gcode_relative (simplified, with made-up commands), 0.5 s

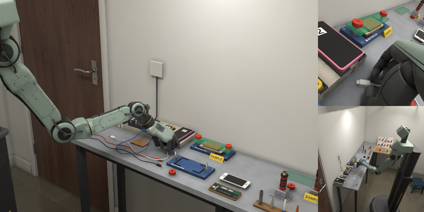R 579 -446 812, 26 3 -96, 6 -100 -1, 7, tips 22 38 128, 24 75 130, 8 52 89, -13 48 79. Base. Camera -976 -1083 1728, 85 37 -38, 40 -92 0

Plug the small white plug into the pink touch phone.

G91 G1 X7.2 Y-3.4 Z-13.4 A-0.6 B-2.2 C12.1 S8.4
